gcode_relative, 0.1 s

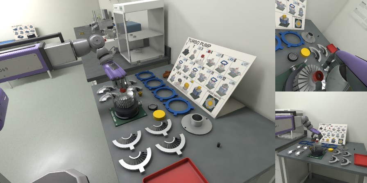R 639 -192 151, 1 0 -100, 18 -98 0, 18, tips 16 22 105, 17 74 105, 6 37 87, -8 31 78, -18 33 70. Base. Camera 401 -760 516, 41 73 -54, 83 -54 -11

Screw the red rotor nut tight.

G91 G1 X-0.1 Y0.0 Z-2.0 A0.0 B0.0 C0.0 S18.9
